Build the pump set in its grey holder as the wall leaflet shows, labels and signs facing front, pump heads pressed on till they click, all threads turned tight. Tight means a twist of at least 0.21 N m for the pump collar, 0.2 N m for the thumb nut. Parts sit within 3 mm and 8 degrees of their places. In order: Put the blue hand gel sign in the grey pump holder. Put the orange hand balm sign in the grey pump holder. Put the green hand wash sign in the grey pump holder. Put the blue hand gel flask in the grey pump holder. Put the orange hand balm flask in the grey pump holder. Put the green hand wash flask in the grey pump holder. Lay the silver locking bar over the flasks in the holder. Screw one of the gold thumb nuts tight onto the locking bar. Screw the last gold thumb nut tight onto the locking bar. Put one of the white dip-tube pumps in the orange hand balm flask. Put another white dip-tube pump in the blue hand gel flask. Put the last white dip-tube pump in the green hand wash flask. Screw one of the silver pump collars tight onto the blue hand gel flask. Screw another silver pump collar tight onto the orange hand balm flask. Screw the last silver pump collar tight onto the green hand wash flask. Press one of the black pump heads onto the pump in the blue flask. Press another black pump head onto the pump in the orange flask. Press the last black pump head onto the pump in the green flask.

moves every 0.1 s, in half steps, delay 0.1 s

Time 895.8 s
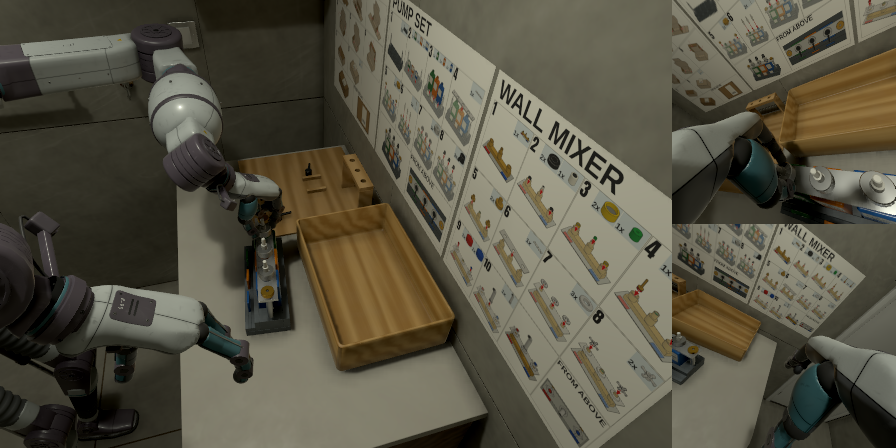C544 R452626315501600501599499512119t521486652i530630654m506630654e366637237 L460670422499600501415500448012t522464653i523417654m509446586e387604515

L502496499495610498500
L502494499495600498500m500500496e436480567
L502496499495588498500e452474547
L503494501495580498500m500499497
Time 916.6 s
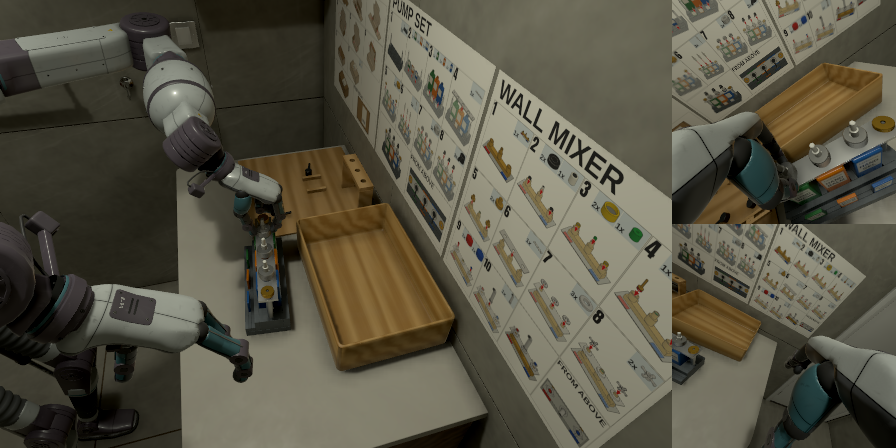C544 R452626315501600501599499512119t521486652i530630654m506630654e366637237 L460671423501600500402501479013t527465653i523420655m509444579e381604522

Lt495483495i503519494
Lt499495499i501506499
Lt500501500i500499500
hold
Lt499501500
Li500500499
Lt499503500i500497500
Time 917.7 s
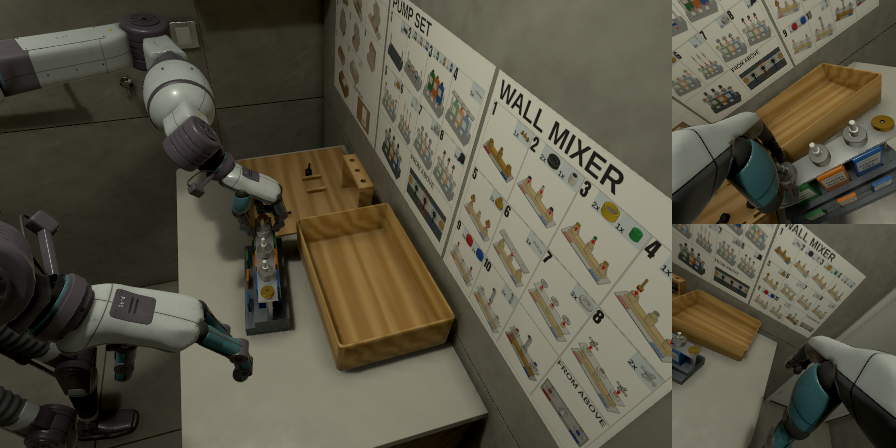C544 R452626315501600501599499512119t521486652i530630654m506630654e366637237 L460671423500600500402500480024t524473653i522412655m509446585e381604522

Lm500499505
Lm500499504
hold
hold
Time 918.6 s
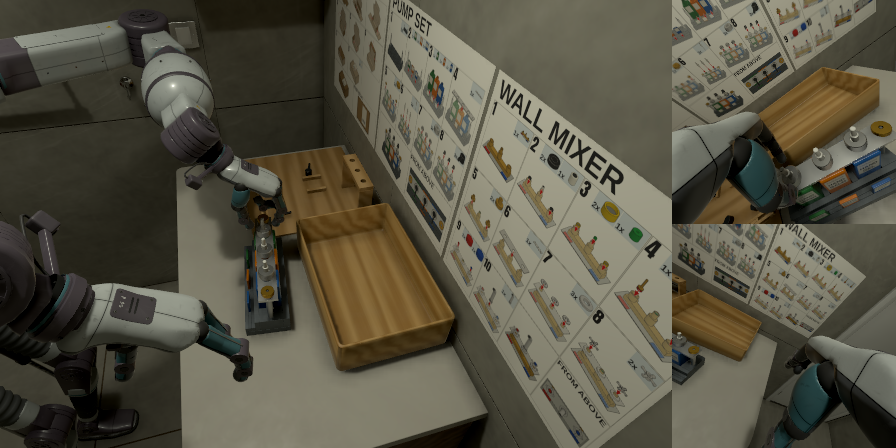C544 R452626315501600501599499512119t521486652i530630654m506630654e366637237 L460664424501600501401501484021t522470653i523413655m509445592e379599525

L499496539500536500500t500493499i501508499m500500499e451498545
L499512546497540499500t499504501i499497501m500500502e444504548
L499518546497540499500
L499518546497540499500
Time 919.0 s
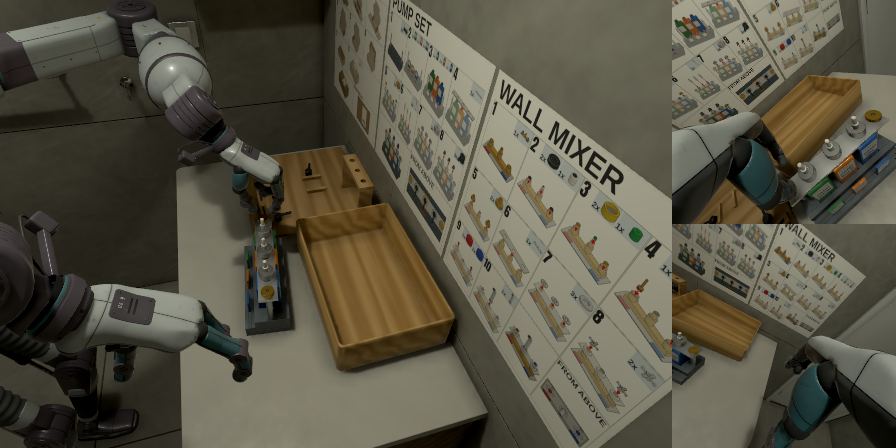C544 R452626315501600501599499512119t521486652i530630654m506630654e366637237 L460663431501600501400501509014t522466653i523418654m509445592e369599534

L500518543498540501500t500502500
L500516543497540499500i500499500
L500516543497540499500
L499518546497538499500e462498524
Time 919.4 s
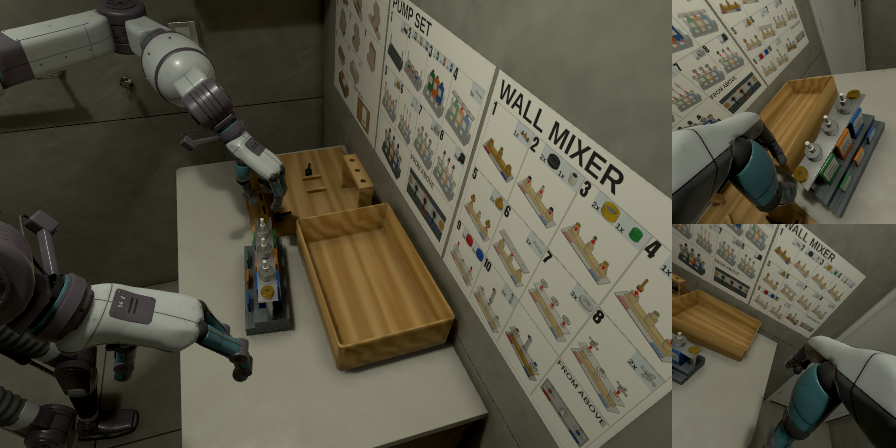C544 R452626315501600501599499512119t521486652i530630654m506630654e366637237 L460666440501600501407501537019t521469653i523415655m509445593e359601540

L498518544498538501500
L500518543498540501500
L500518543500540500500
L500518543499540498500
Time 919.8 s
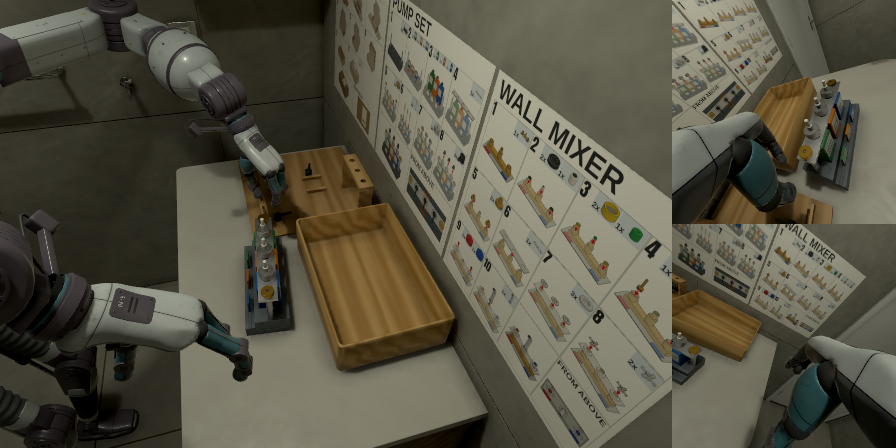C544 R452626315501600501599499512119t521486652i530630654m506630654e366637237 L459670449501600500421501562019t521469653i523415655m509445593e354601543

L500518543500538500500
L500518543498538501500
L500516543498540501500e498514501
L498518544500540500500e500514500
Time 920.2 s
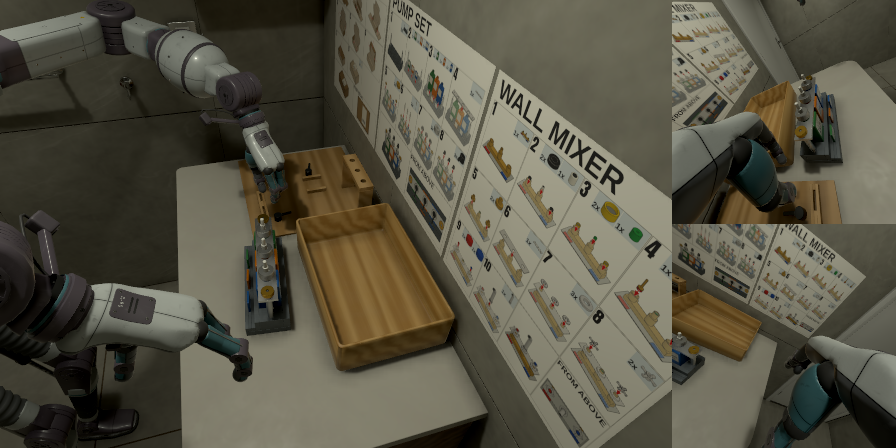C544 R452626315501600501599499512119t521486652i530630654m506630654e366637237 L459673457501600500438501579019t521469653i523415655m509445593e352604544

L500518543500540500500e507516495
L499518541500540500500
L499518541500540500500
L497520542502540499500
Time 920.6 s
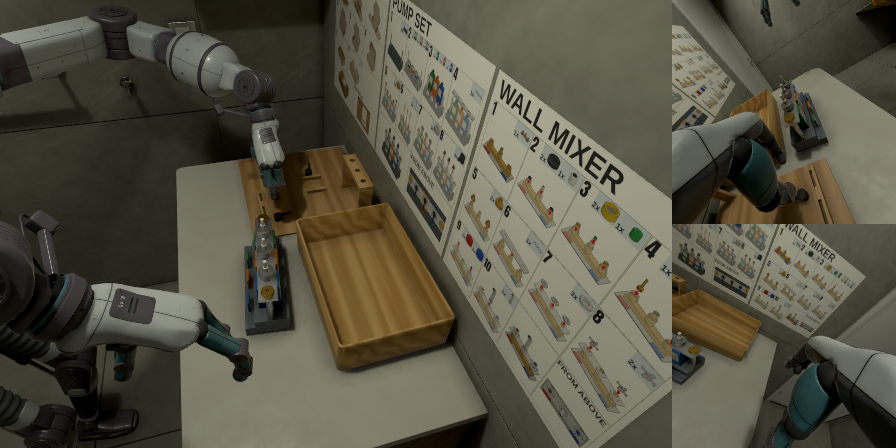C544 R452626315501600501599499512119t521486652i530630654m506630654e366637237 L459677467501600499467502594019t521469653i523415655m509445593e353609543

L500518543502540499500
L500516543502540499500
L500518543501540502500e527506482
L500520543503540501500
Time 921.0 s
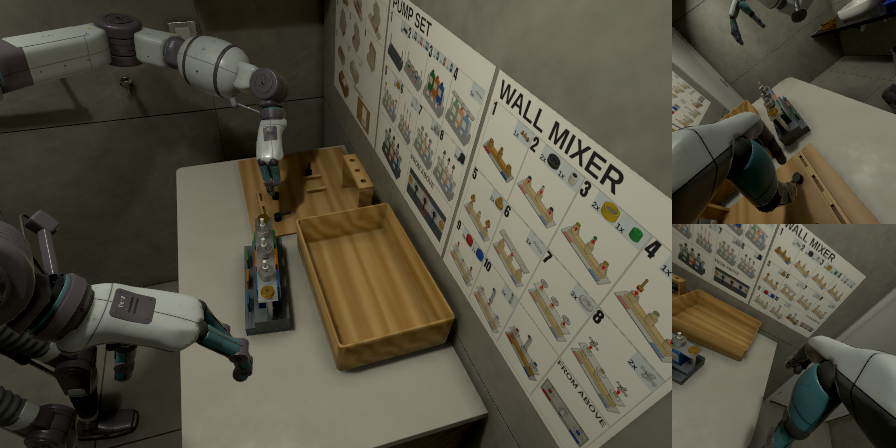C544 R452626315501600501599499512119t521486652i530630654m506630654e366637237 L459680474502600498491502600019t521469653i523415655m509445593e356611542

L500518543503540501500
L499520541503540501500
L500520543503538501500
L500526537503536501500
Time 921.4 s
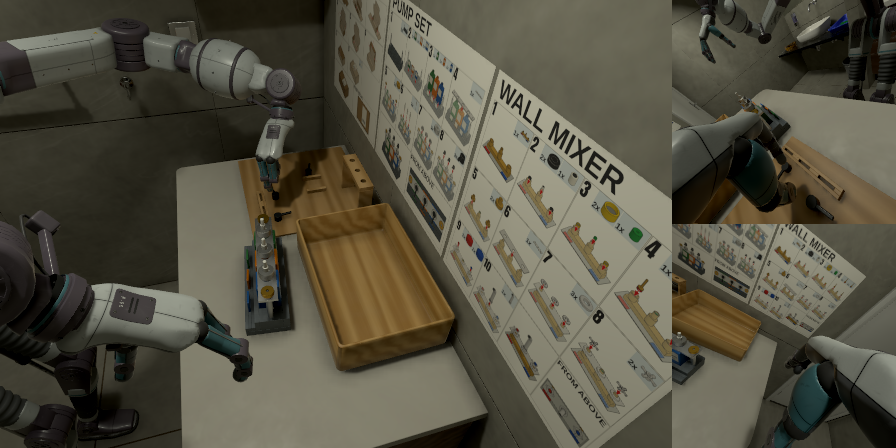C544 R452626315501600501599499512119t521486652i530630654m506630654e366637237 L458684483501600498520502598019t521469653i523415655m509445593e361613538

L500534532504530500500e526506479
L499538520504518500500e517506484
L499534509e510508492
L498524501e505508496
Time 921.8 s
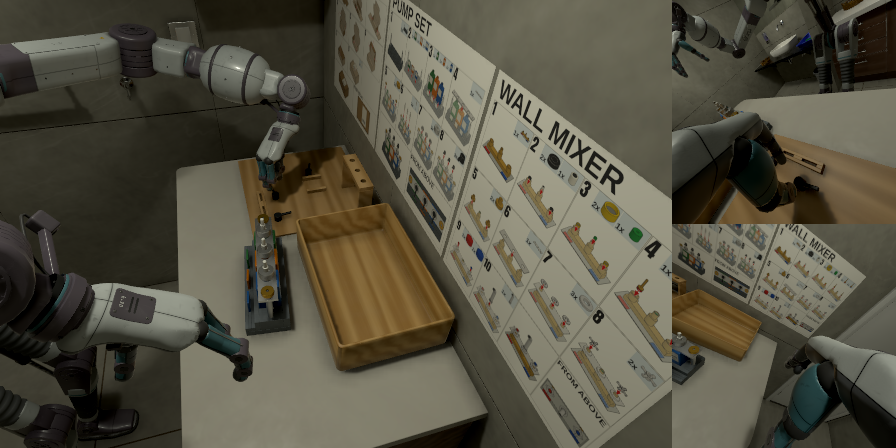C544 R452626315501600501599499512119t521486652i530630654m506630654e366637237 L458691490501600498540501592019t521469653i523415655m509445593e366616534

L500510500
hold
hold
hold
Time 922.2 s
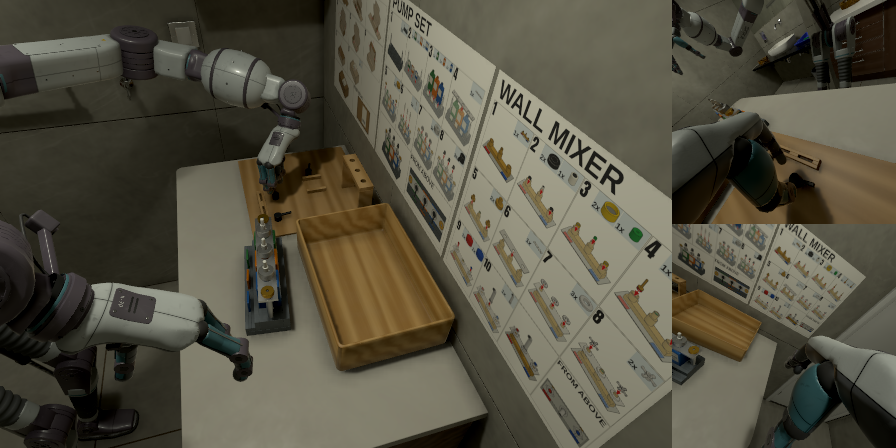C544 R452626315501600501599499512119t521486652i530630654m506630654e366637237 L458693490501600499540501592019t521469653i523415655m509445593e366616534

hold
L501512502502502499500
L501522502
L500530500503502501500
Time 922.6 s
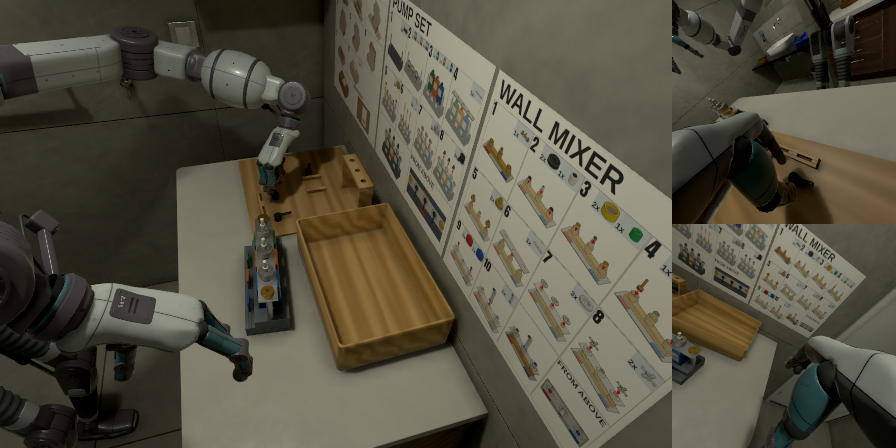C544 R452626315501600501599499512119t521486652i530630654m506630654e366637237 L458696490501600500541500591019t521469653i523415655m509445593e367617533

L500526500504500500500
L500526500
L498522501
hold
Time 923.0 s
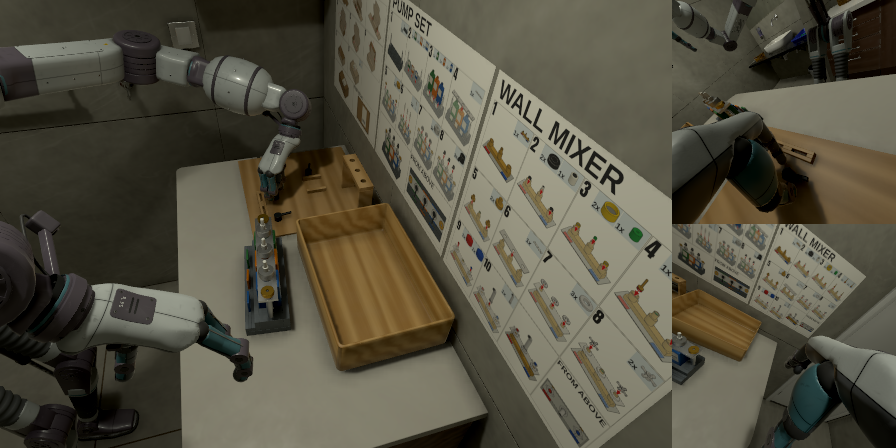C544 R452626315501600501599499512119t521486652i530630654m506630654e366637237 L458701490500600502541498591019t521469653i523415655m509445593e367619532

L500504500
hold
L500500500
Lt500498500i500502500
Lt500495500i500505500
hold
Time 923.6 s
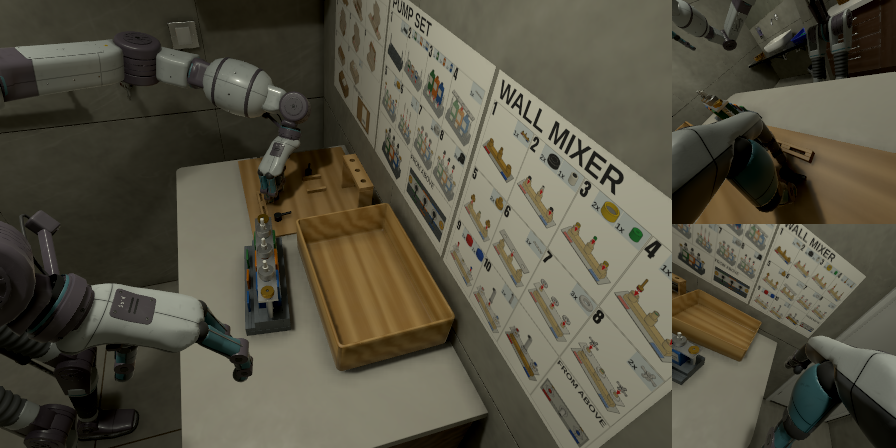C544 R452626315501600501599499512119t521486652i530630654m506630654e366637237 L458701490501600502541498591018t521468653i523416655m509445593e367620532

Lt500496500i501505500
Lt500496500i501505500
Li501505500
Lt500496500i500505500
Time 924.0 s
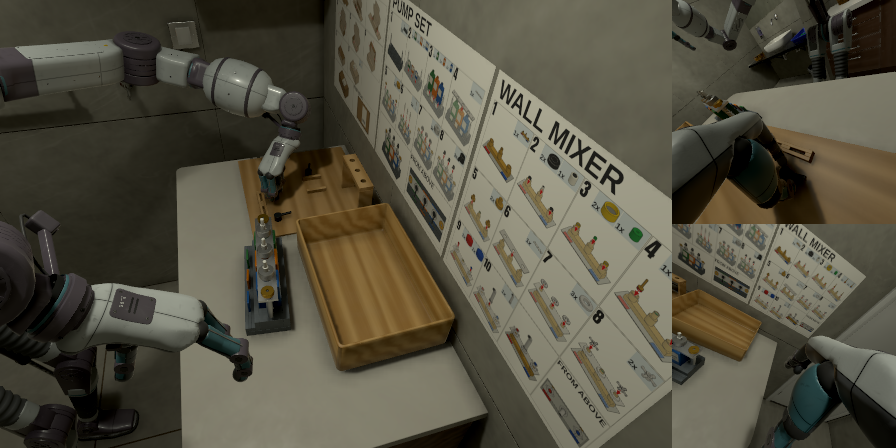C544 R452626315501600501599499512119t521486652i530630654m506630654e366637237 L458701490501600502541498591009t521463653i524422655m509445593e367620532

Lt500497499i500504499m500500499
Lt501486496i502514495m500500497
Lt502477492i504523491m500501496
Lt503473491i505525490m500501496
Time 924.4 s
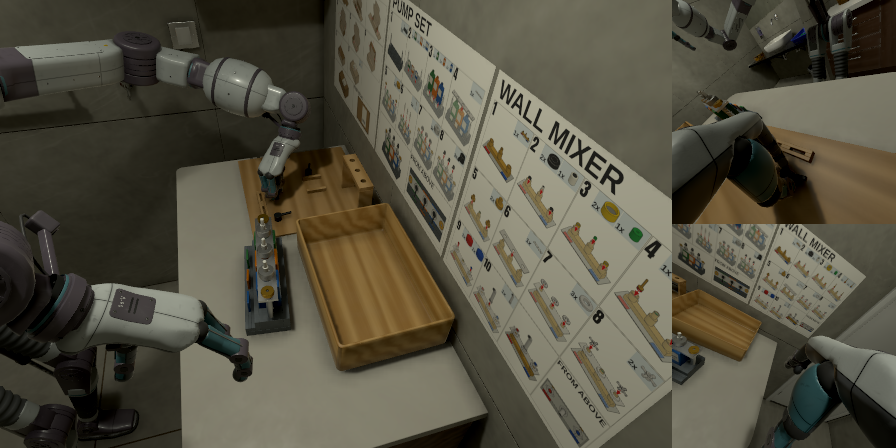C544 R452626315501600501599499512119t521486652i530630654m506630654e366637237 L458701490501600502541498591006t521461653i524425654m509445591e367620532

Lt503473491i504525490m500500496
Lm500500496
Lm500500496
Lt504474491m500500496
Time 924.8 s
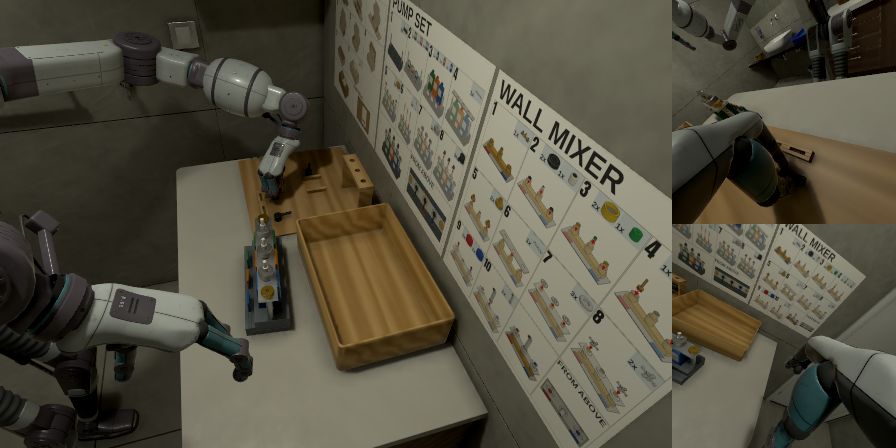C544 R452626315501600501599499512119t521486652i530630654m506630654e366637237 L458701490501600502541498591005t520460653i524425654m509446586e367620532

L500498500
L500486500m500500496
L500468500e500482504
L500442500m500500497e497470510
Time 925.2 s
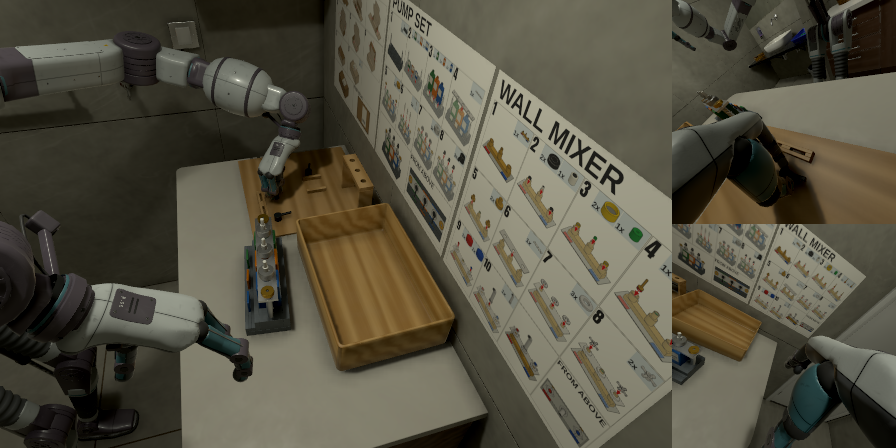C544 R452626315501600501599499512119t521486652i530630654m506630654e366637237 L458700490501600502541498591005t520460653i524425654m509446582e367618533

L499422498m500499498e496464510
L500406485498496501500e494464511
L503400469498490501500e494462511
L503414443499480503500e495470509
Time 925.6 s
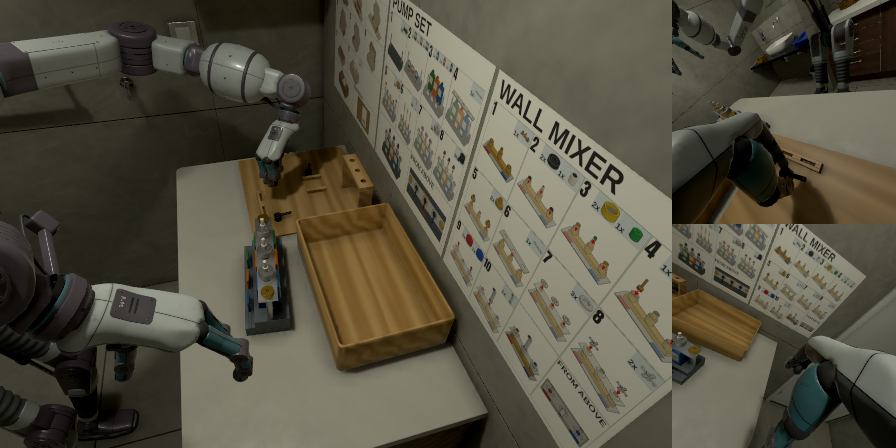C544 R452626315501600501599499512119t521486652i530630654m506630654e366637237 L458685489501600502540498592005t520460653i524425654m509445579e366612535

L505430422501472502500e496476506
L509446404500466500500e499480503
L508460397498462501500e500486500
L507468394496462501500e504488499
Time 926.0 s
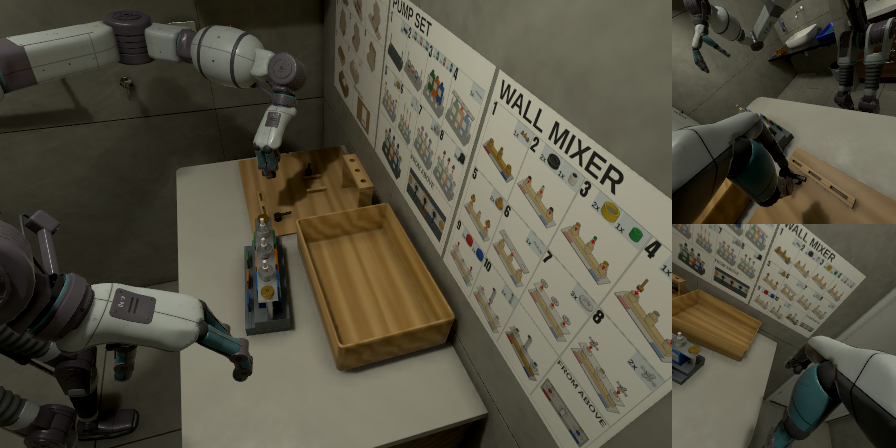C544 R452626315501600501599499512119t521486652i530630654m506630654e366637237 L460669472500600503519497598005t520460653i524425654m509445579e365606536

L509466393497462499500e509486494
L507468394497462499500e510484494
L507464394497462499500e515480490
L507468394498460501500e520478485
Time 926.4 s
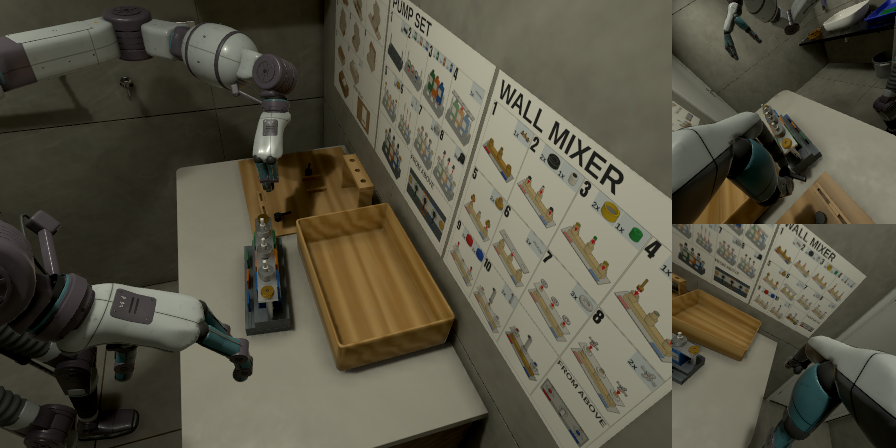C544 R452626315501600501599499512119t521486652i530630654m506630654e366637237 L461662450499600502492498600005t520460653i524425654m509445579e368602534

L508468391497460499500t505474490m500499499e525474481
L508466391497462499500e529468475
L506468392499462498500e532466472
L509466393499462498500e539460463
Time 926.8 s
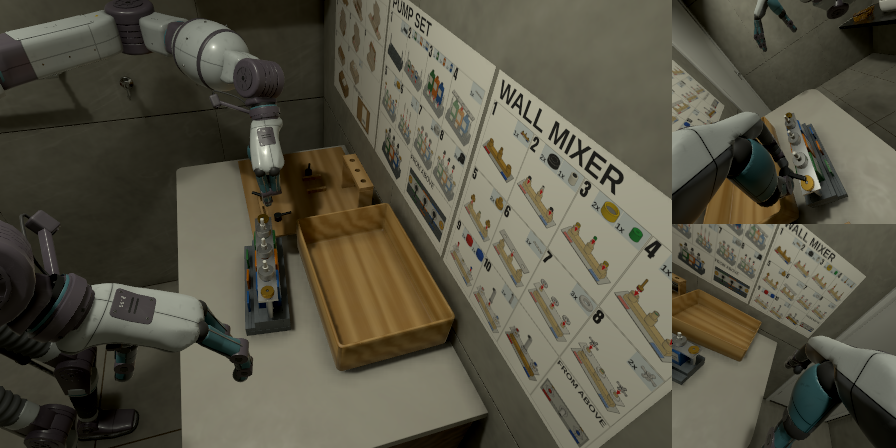C544 R452626315501600501599499512119t521486652i530630654m506630654e366637237 L462655428498600501465498594005t521460652i524425654m509444579e374595529

L508470391499462498500e543458457
L509466393499462498500e546452449
L509470393499462498500e550454441
L508482402499464498500e547462440
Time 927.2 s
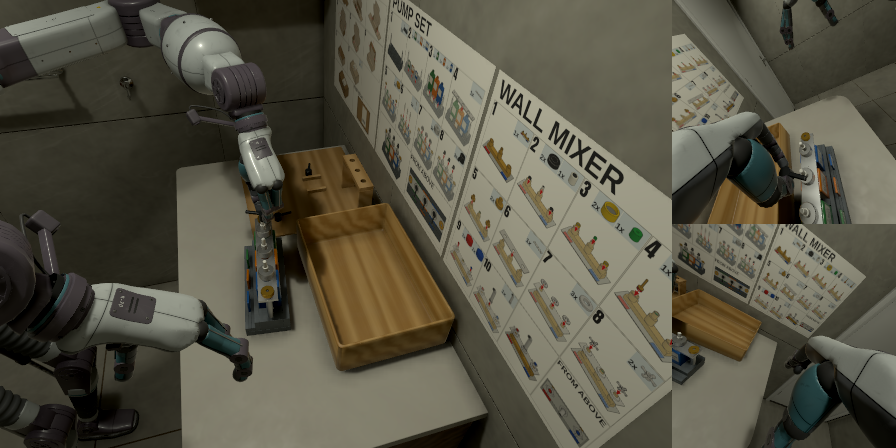C544 R452626315501600501599499512119t521486652i530630654m506630654e366637237 L464648407498600501441498581005t521460652i524425654m509444578e384586519

L506500413499468498500e542476444
L505528442499478498500e531496459
L503552469499488498500e521516477
L503556490
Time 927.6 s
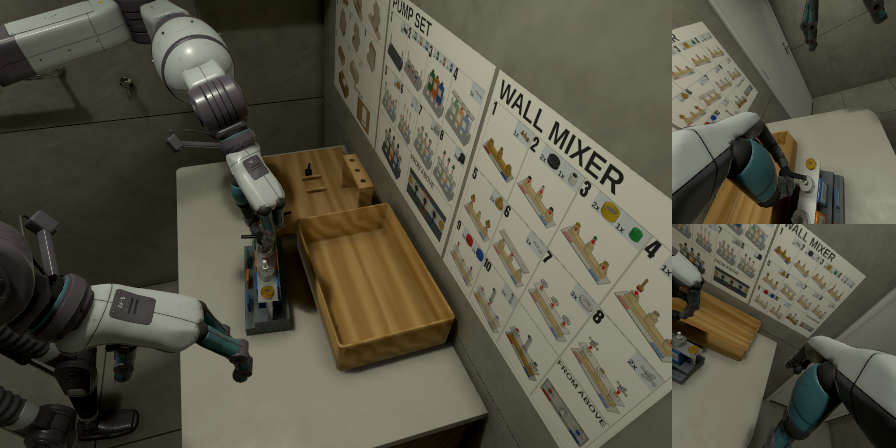C544 R452626314501600501599499512119t521486652i530630654m506630654e366637237 L465650391499600501426499568005t521460652i524425654m509444578e391584510

L502540499
L501518502
hold
L499502498
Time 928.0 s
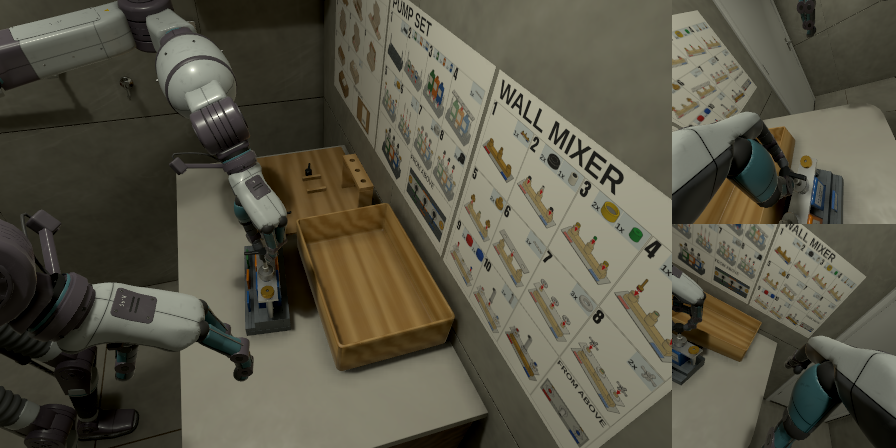C544 R452626315501600501599499512119t521486652i530630654m506630654e366637237 L465657391499600500426499567005t521460652i524425654m509444578e391587510

hold
hold
hold
hold
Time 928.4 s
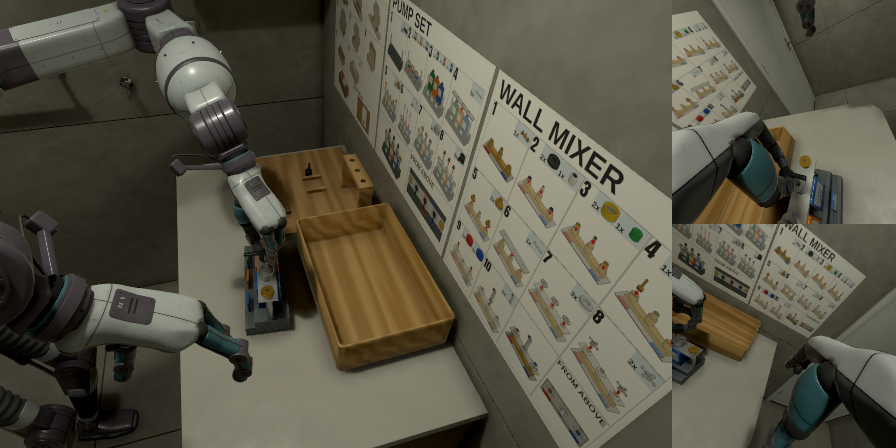C544 R452626315501600501599499512119t521486652i530630654m506630654e366637237 L465657391499600500426499567005t521460652i524425654m509444578e391587510

hold
hold
L498502501499500496500
L498502501496498495500
L496504501494498491500
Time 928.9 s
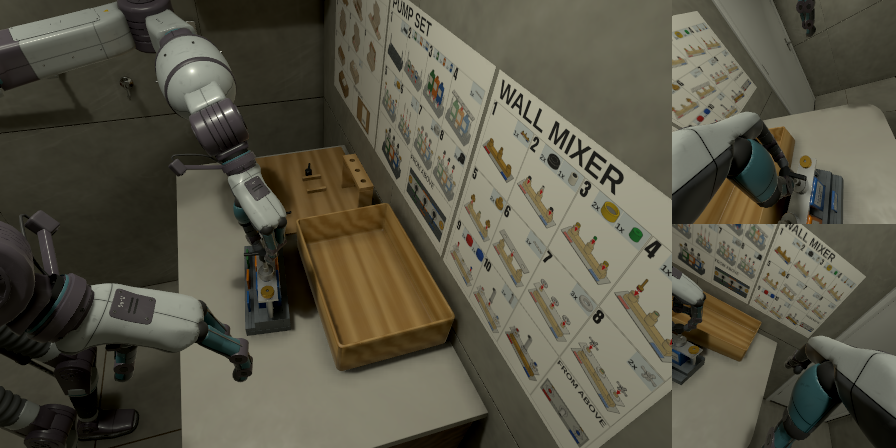C544 R452626315501600501599499512119t521486652i530630654m506630654e366637237 L465657390501600500426501567005t521460652i524425654m509444578e391588511

L499504503494498491500
L499508503495498493500
L498510501
L500510500
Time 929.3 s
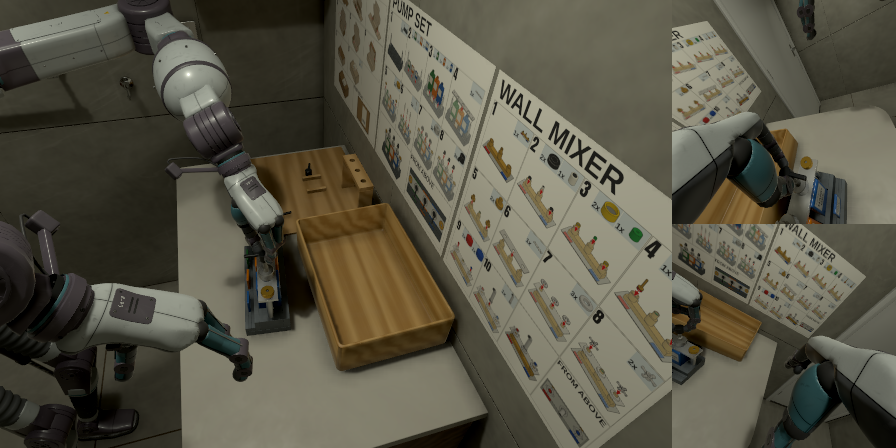C544 R452626315501600501599499512119t521486652i530630654m506630654e366637237 L465658391506600496425507566005t521460652i524425654m509444578e389590513

L500510500
L500510500
L500510500
L500508500
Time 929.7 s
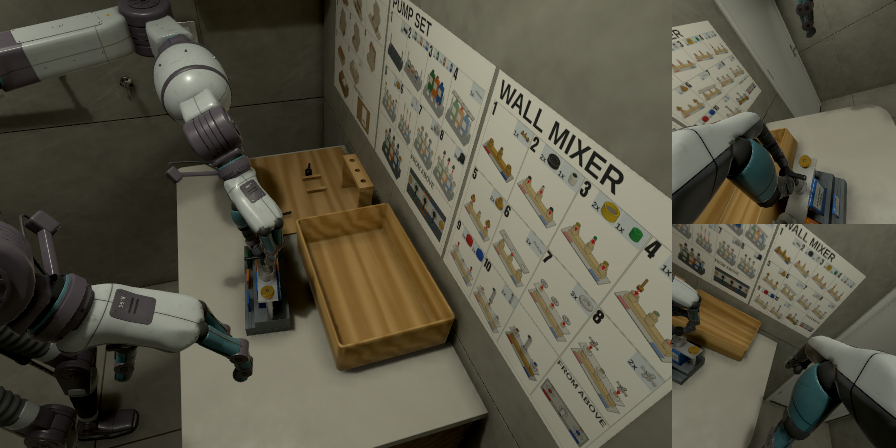C544 R452626315501600501599499512119t521486652i530630654m506630654e366637237 L465660391506600496425507566005t521460652i524425654m509444578e389591513

hold
L500500500
hold
hold
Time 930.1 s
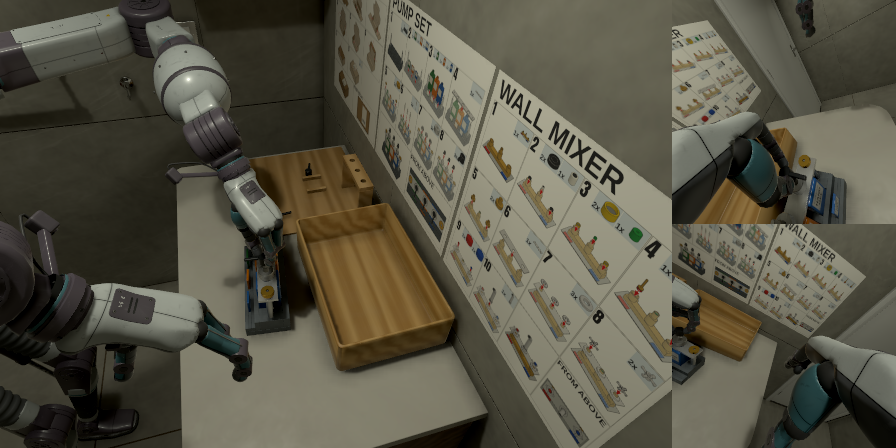C544 R452626315501600501599499512119t521486652i530630654m506630654e366637237 L465660391506600496425507566005t521460652i524425654m509444578e389591513

hold
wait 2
L501506502
L501510502
L500514500
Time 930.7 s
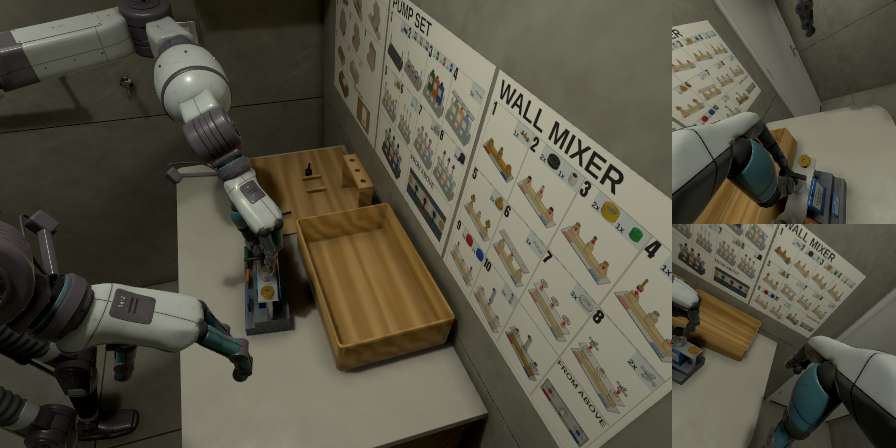C544 R452626315501600501599499512119t521486652i530630654m506630654e366637237 L465660391506600496425507566005t521460652i524425654m509444578e389592513

L500518500
L500520500
L501522502
L501522502t505475492
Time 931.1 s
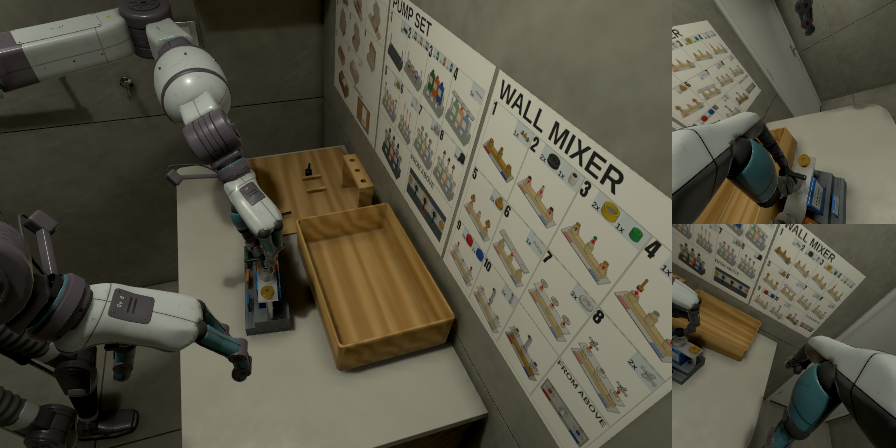C544 R452626315501600501599499512119t521486652i530630654m506630654e366637237 L465661390506600496425508566005t521460652i524425654m509444578e389593513

hold
L501510502
L500506500
L500502500
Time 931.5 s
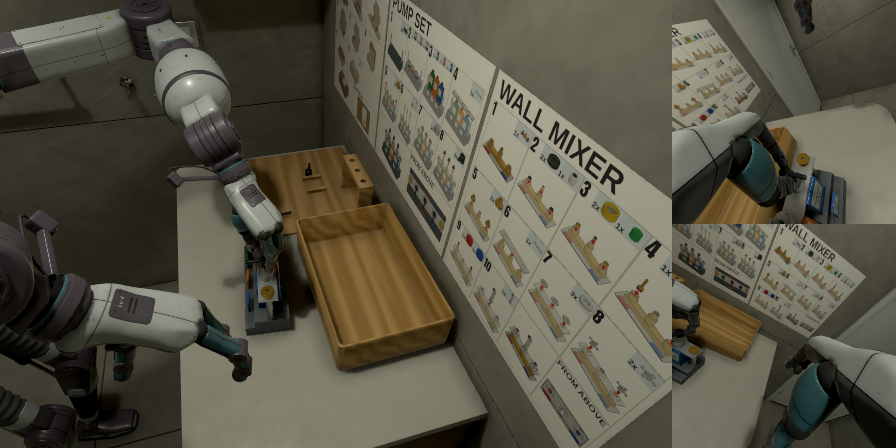C544 R452626315501600501599499512119t521486652i530630654m506630654e366637237 L465662391506600496425508566005t522460652i524425654m509444578e389593513

L500498500
hold
hold
hold
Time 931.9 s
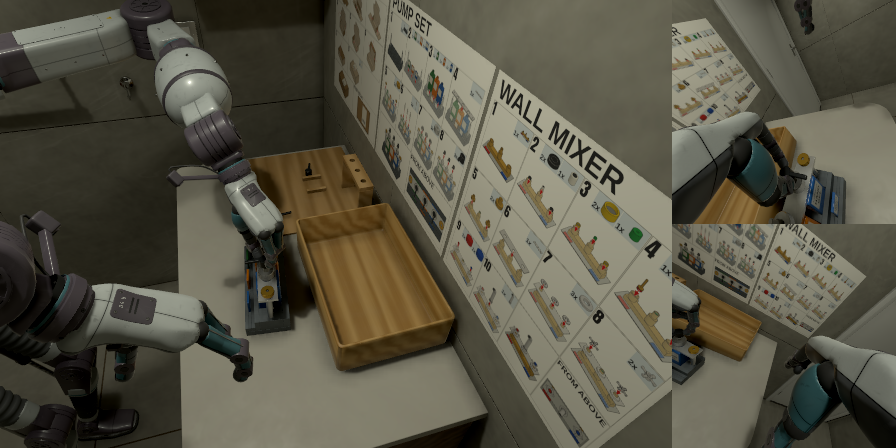C544 R452626315501600501599499512119t521486652i530630654m506630654e366637237 L465662391506600496425507566005t522460653i524425654m509444578e390593513

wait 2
L500496500
hold
L500496500
L500496500
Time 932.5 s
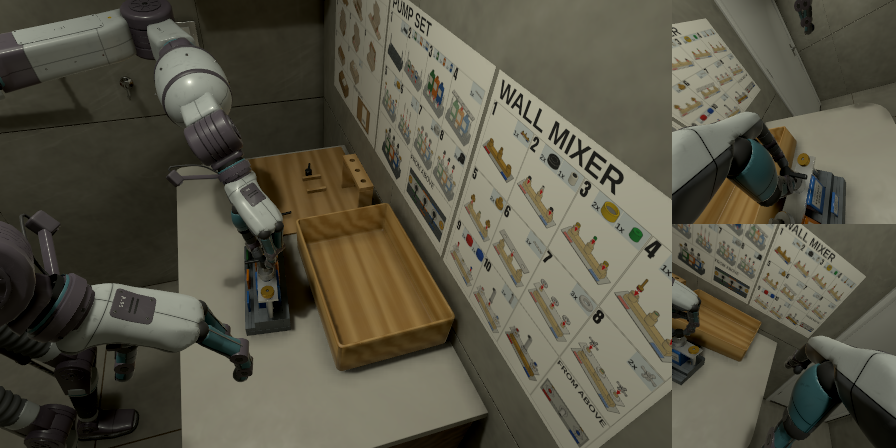C544 R452626315501600501599499512119t521486652i530630654m506630654e366637237 L465662391506600496425507566006t523460653i524425654m509444578e389593513

hold
L500496500
Lt503474491i505526490
hold
hold
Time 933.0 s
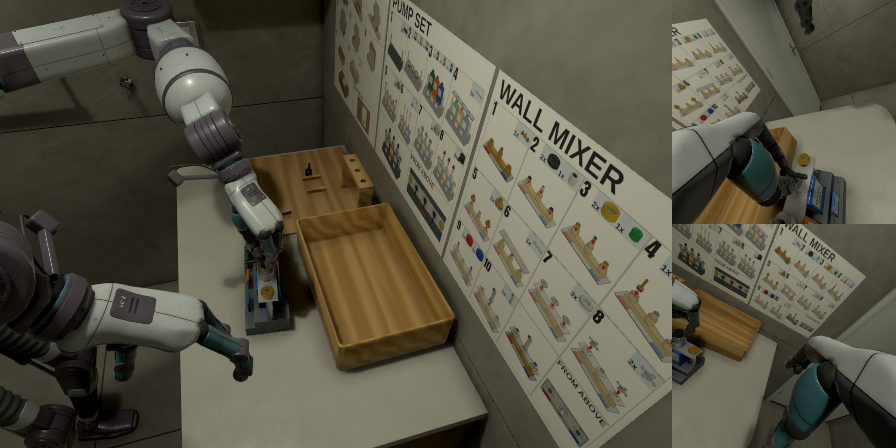C544 R452626315501600501599499512119t521486652i530630654m506630654e366637237 L465662391506600496425507566006t523460653i524425654m509444578e389592513

L500500500
hold
L497500499
hold
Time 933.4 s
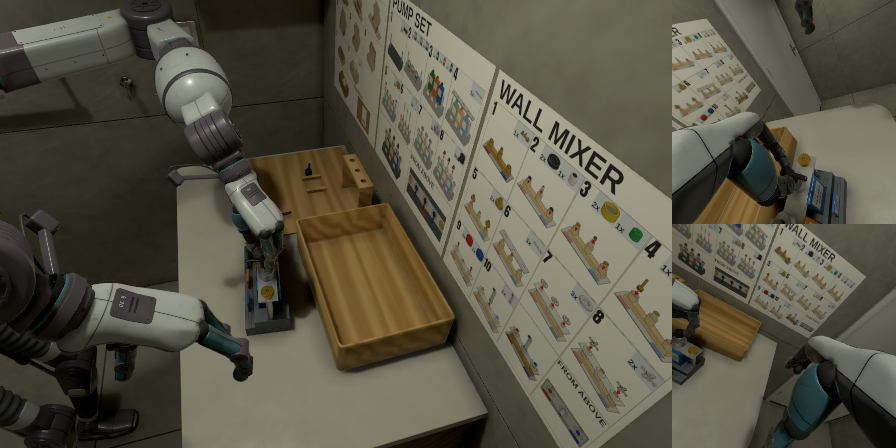C544 R452626315501600501599499512119t521486652i530630654m506630654e366637237 L465662391506600496425507566005t522460653i527425655m509444578e389593513

L500500500
hold
hold
hold
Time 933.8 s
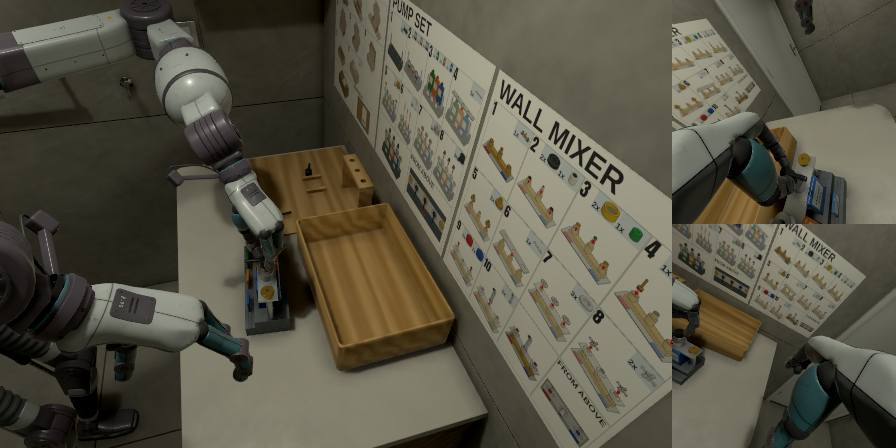C544 R452626315501600501599499512119t521486652i530630654m506630654e366637237 L465662391506600496425507566005t522460653i527425655m509444578e389593513

Lt503482494i501519493
Lt501495499i500506499
Lt500501500i500499500
hold
Lt500501500
Li500500499
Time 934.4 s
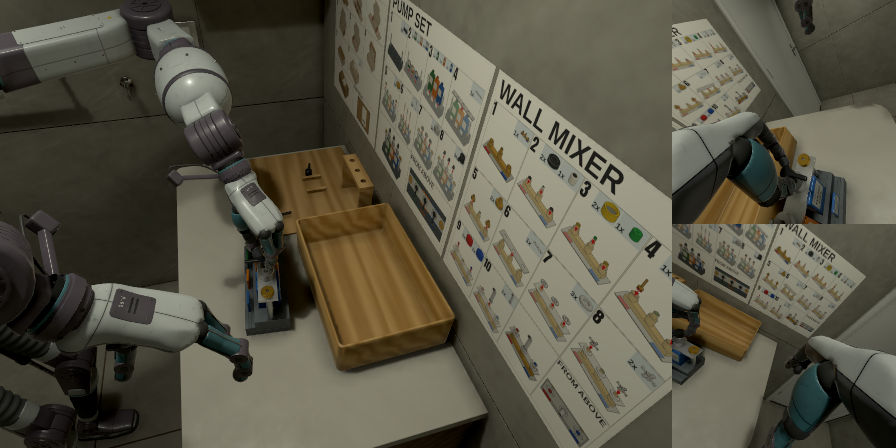C544 R452626315501600501599499512119t521486652i530630654m506630654e366637237 L465662391506600496425507566009t522462653i526422655m509444578e389593513

Lt500503500i500497500
Lt500506500i499494500m500501505
Li498494500m500501507
Lt500503500i497497500m500500507
Lm499500507
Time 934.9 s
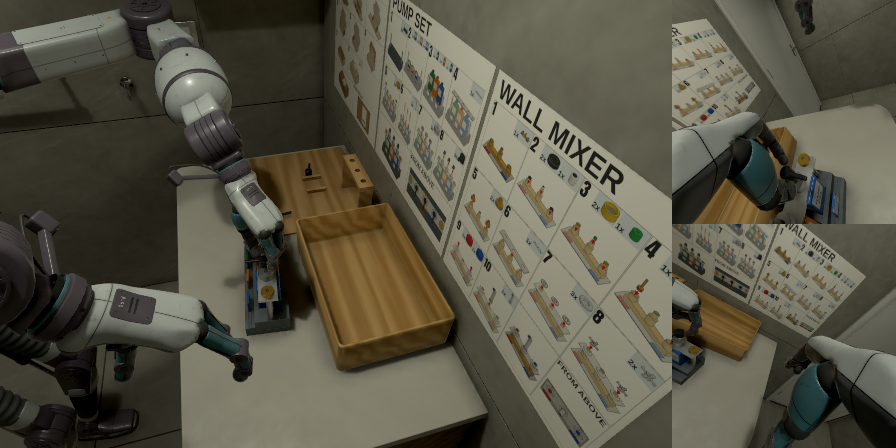C544 R452626315501600501599499512119t521486652i530630654m506630654e366637237 L465662391506600496425507566017t522468653i525417655m509445584e389593513

Lm499500507
Lm500502505
Lm500501504
hold
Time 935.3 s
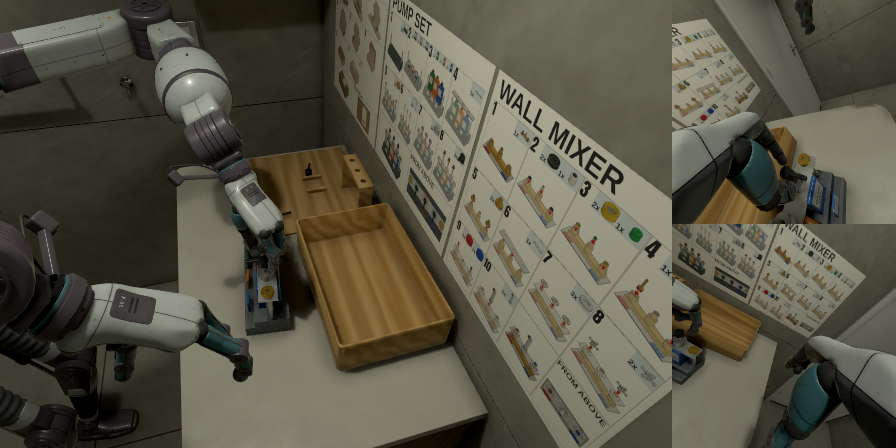C544 R452626315501600501599499512119t521486652i530630654m506630654e366637237 L465662391506600496425507566016t522468653i523416655m509446592e389593513

L500496500
L500482500
L499466503500502500500t499501500i499498500
L500450515500504500500
L499448535500508500500t500501500
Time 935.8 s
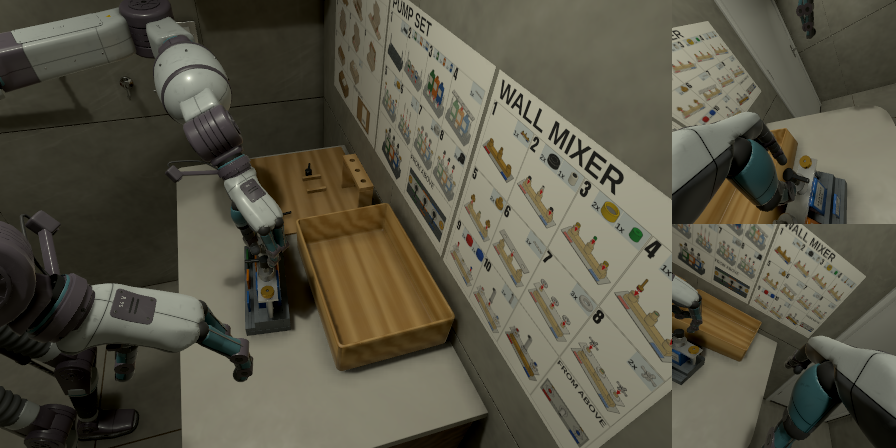C544 R452626315501600501599499512119t521486652i530630654m506630654e366637237 L465657391506600496426507566017t521468653i523416655m508446593e388590514

L496470566501516502500t500501500e461484544
L496500592503524501500e450500557
L498516607503526501500e446516558
L497520609503526501500e445526557
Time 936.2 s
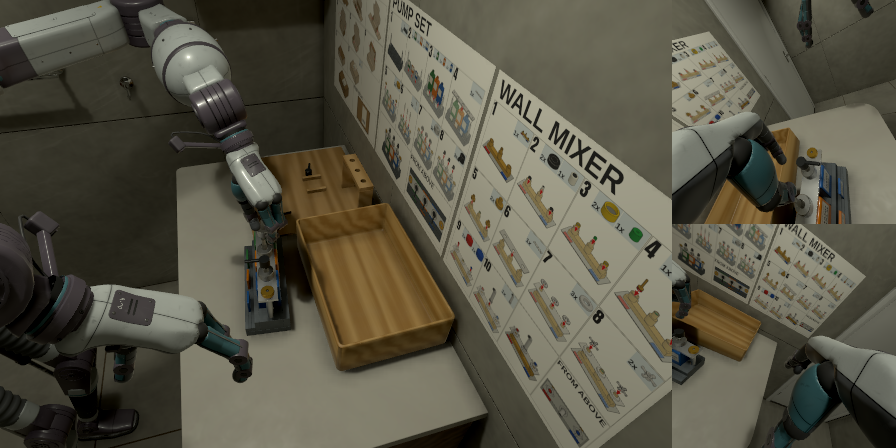C544 R452626314501600501599499512119t521486652i530630654m506630654e366637237 L464653405505600497435506575018t521469653i522415655m508446593e379590524

L496520607503526501500e447528551
L495522605503528503500e450530546
L497522605503528503500e457530537
L498520607503526503500e459526532
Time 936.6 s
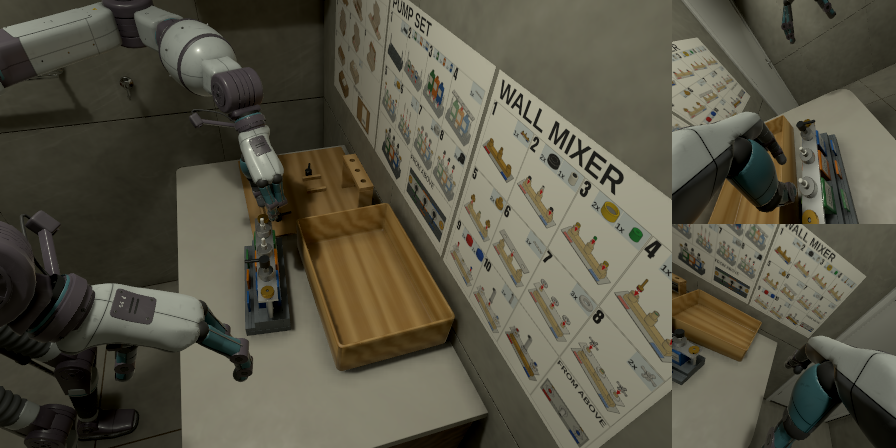C544 R452626315501600501599499512119t521486652i530630654m506630654e366637237 L463657427504600498450504587018t521469653i522415655m508446593e369595534

L496524607503526503500e462526528
L496522607503526501500e467522524
L496528603503526503500e471522520
L498532598503524503500e479520513
